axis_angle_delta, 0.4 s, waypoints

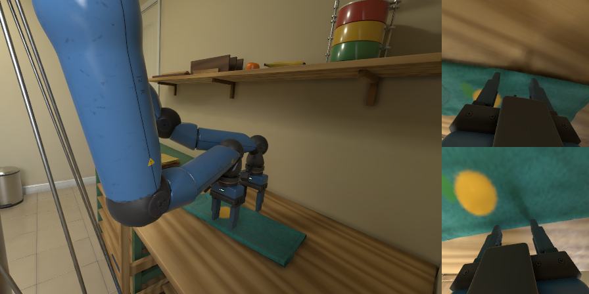R 437 -53 40, 0 0 -100, 26 -96 0, 60. L 588 -13 41, 0 0 -100, 26 -97 0, 61. Base. Camera 66 -513 397, 58 79 -21, 82 -57 8

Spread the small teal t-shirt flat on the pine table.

right position: 0.0 0.0 -2.1
left position: -0.2 0.0 -2.1
base: 0.0 0.0 0.0
